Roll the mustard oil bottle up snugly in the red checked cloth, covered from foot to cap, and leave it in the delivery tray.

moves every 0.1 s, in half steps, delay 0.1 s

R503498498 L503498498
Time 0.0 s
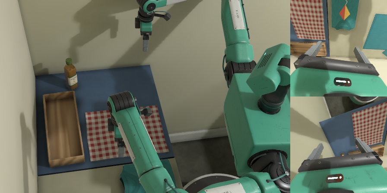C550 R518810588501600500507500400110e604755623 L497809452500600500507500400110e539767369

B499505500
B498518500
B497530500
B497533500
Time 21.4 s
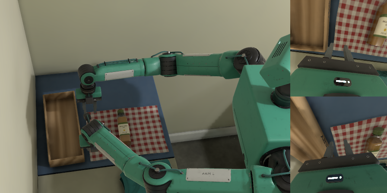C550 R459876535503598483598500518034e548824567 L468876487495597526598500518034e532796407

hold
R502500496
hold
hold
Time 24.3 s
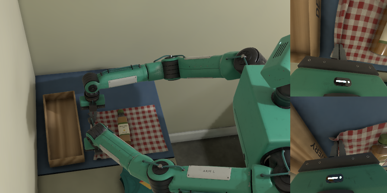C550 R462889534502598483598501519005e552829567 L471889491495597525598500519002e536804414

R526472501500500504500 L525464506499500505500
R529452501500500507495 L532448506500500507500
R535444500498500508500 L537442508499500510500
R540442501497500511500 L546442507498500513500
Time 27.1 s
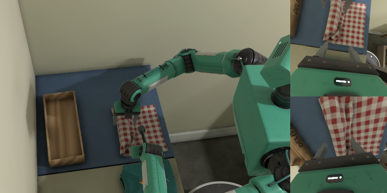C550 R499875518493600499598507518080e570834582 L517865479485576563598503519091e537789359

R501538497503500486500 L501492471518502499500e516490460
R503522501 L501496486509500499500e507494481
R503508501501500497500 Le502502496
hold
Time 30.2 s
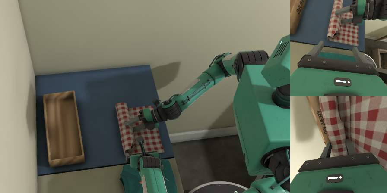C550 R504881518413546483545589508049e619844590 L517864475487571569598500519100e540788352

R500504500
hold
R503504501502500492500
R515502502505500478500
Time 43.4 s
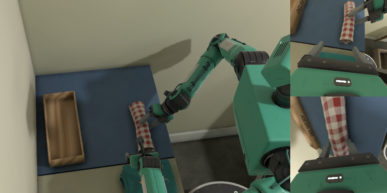C550 R522879522439578489577562514056e608826604 L517864475487571569598500519100e540788352

R491502494514500426500
R494504494513498436500
R498504497509498453500
R501502497504500472500
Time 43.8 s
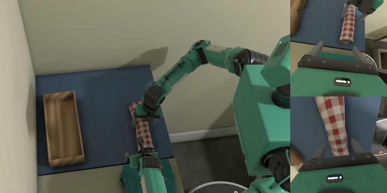C550 R520880522491600499598509519080e584831593 L517864475487571569598500519100e540788352

R503500498502500487500
hold
hold
hold
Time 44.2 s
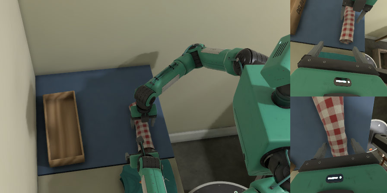C550 R520881522500600500598500519080e582832591 L517864475487571569598500519100e540789352

R499508498
R497518499
R499518498
R501512497
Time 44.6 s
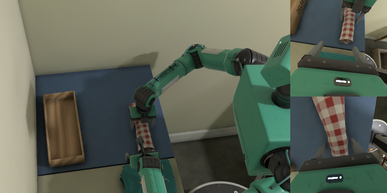C550 R519883522500600500598500519080e582832591 L517864475487571569598500519100e540789352

R503506498
hold
hold
R502498499501500502460
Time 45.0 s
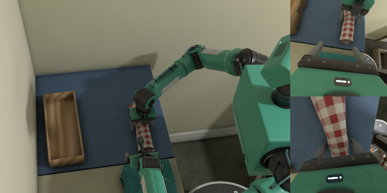C550 R520885522500600500598500519080e582833590 L517864475487571569598500519100e540788352

R502498499501500502460
R502498499500500500460
R502498499500500500460
R499494498500500500490
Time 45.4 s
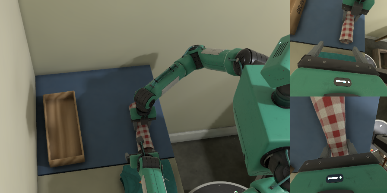C550 R520885522500600500598500519050e582833591 L517864475487571569598500519100e540788352

R493478497500500500490
R485456495500500500490
R474442495
R464436494
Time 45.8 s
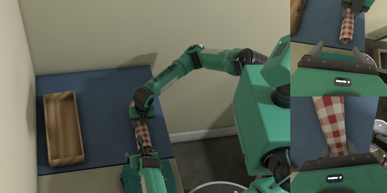C550 R517880521500600500598500519050e578831590 L517864475487571569598500519100e540788352

R446442496502498499500
R428454497501498497500
R415466498500498496500
R408474502502496496500
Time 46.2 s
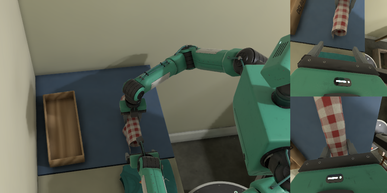C550 R503869521502600500598498520050e567829583 L517864475487571569598500519100e540789352

R405476502502496496500
R404476500502496496500
R406476499501498497500
R406480499501498497500
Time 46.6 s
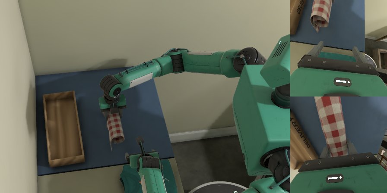C550 R482865521506600502597494523050e552824572 L517864475487571569598500519100e540789352

R404486495502498499500
R403490491502498499500
R406498487
R408504483
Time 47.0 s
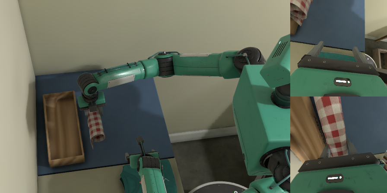C550 R461864520509600502597491524050e538817557 L517864475487571569598500519100e540789352

R425506485
R448504487
R474500495
hold
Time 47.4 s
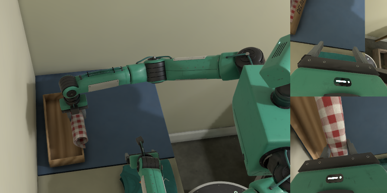C550 R446865517509600502597491524050e531811545 L517864475487571569598500519100e540789352

hold
R504496500
hold
hold
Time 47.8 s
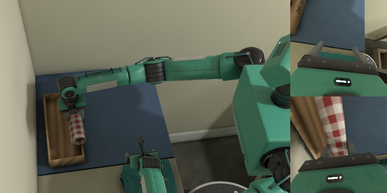C550 R445866518508600502597492524050e531810544 L517864475487571569598500519100e540789352

hold
R505494497
hold
hold
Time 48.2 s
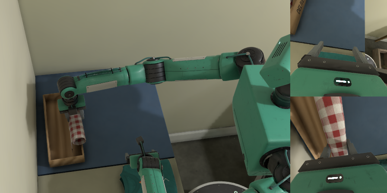C550 R445866517508600502597492524050e531810544 L517864475487571569598500519100e540789352

hold
hold
hold
hold
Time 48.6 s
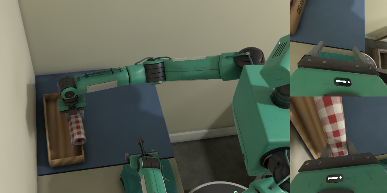C550 R445866517508600502597492524050e531810544 L517864475487571569598500519100e540789352

R490508495500498507500
R476522491497498514500
R468530489495500519500
R463528490494500525500
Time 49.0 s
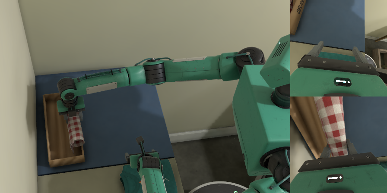C550 R442870516502600501597498525050e531812542 L517864475487571569598500519100e540789352

R465526489495500526500
R468524489495500526500
R471522492492500526500
R475522494494500525500
